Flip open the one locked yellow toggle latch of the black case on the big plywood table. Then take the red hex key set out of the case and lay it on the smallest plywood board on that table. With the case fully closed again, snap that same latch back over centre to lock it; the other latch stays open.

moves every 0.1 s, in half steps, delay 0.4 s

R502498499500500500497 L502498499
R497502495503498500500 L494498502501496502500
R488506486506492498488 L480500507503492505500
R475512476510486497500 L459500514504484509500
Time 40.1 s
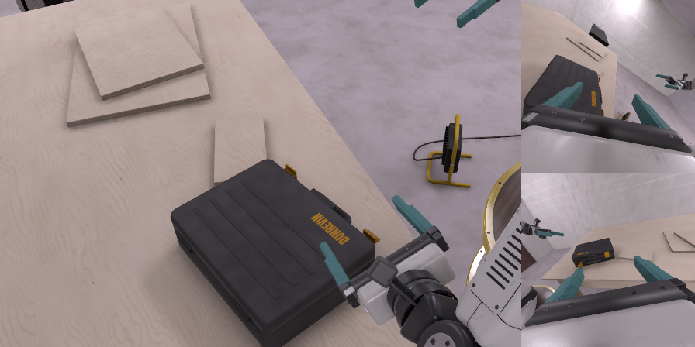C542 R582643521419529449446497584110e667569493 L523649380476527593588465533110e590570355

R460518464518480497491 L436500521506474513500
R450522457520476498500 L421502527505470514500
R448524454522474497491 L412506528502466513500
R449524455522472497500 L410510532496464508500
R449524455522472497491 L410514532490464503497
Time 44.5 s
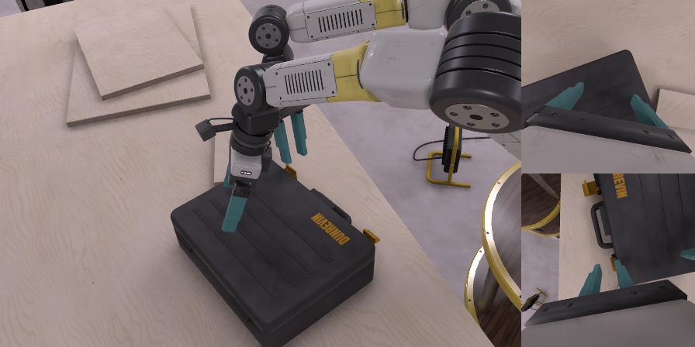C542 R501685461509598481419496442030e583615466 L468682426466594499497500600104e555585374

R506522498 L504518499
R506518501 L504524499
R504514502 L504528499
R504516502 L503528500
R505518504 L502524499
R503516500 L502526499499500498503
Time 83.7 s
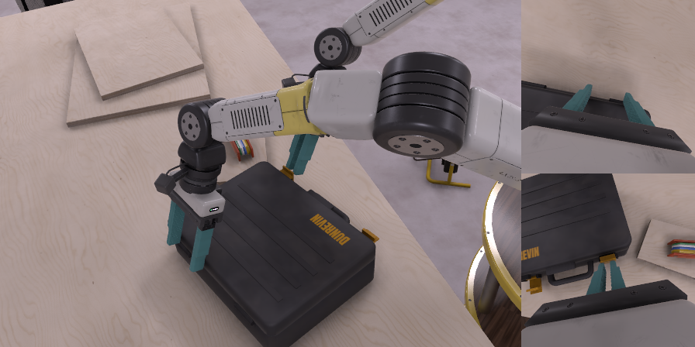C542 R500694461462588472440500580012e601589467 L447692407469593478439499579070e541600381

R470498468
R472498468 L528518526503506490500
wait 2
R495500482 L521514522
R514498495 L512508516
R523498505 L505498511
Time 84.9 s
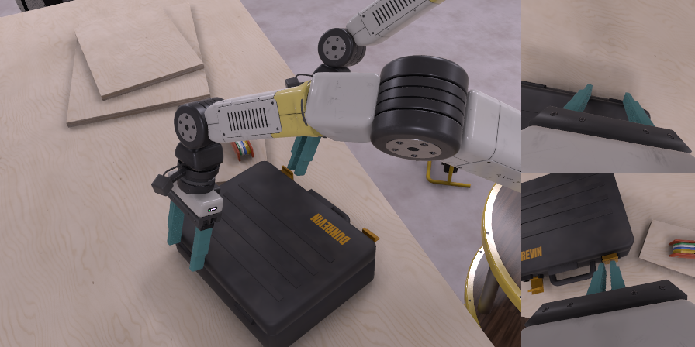C542 R501694460460587471441500580012e603588468 L447692408472594480440499580069e540600381

R495440521508500487540 L536446502
R496464512507500493540 L524466503
R499482506503500498530 L513484501
hold
L503498500
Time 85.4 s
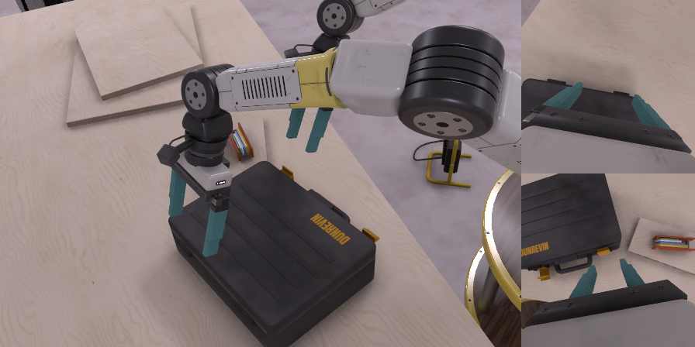C542 R504682468466591476441500581052e606584465 L453678407472594480441499581109e549590379

hold
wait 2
L504496502
R506498501
hold
hold
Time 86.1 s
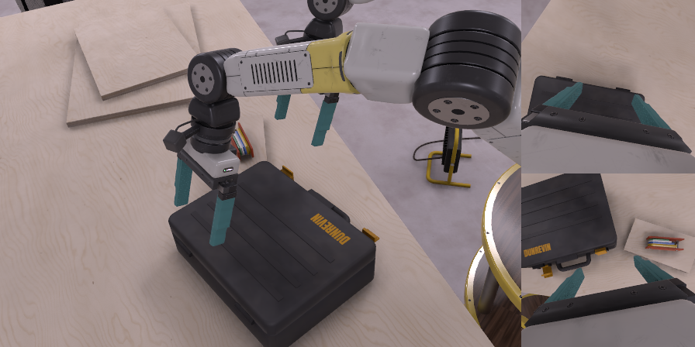C542 R503675470471593479441500581110e605584463 L457672408472594480441500581109e552587379

hold
hold
hold
hold
hold
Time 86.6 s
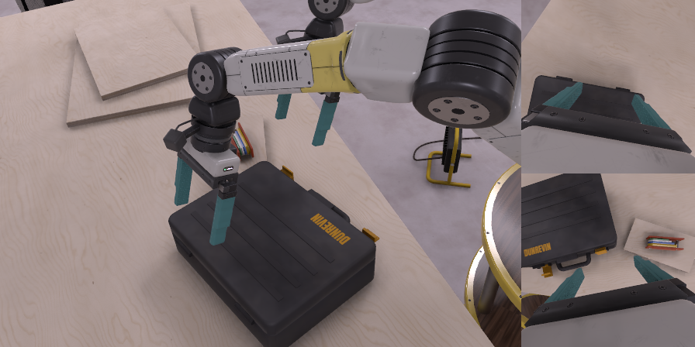C542 R504675470471593479441500581110e605584463 L457671408472594480441500581109e552587379

hold
hold
hold
hold
hold
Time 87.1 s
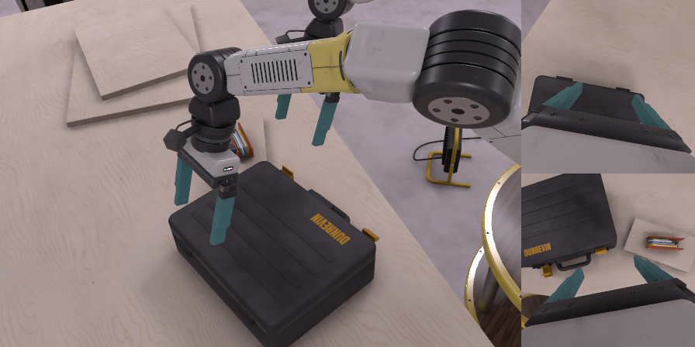C542 R504675470471593479441500581110e605584463 L457671408472594480441500581109e552587379

done
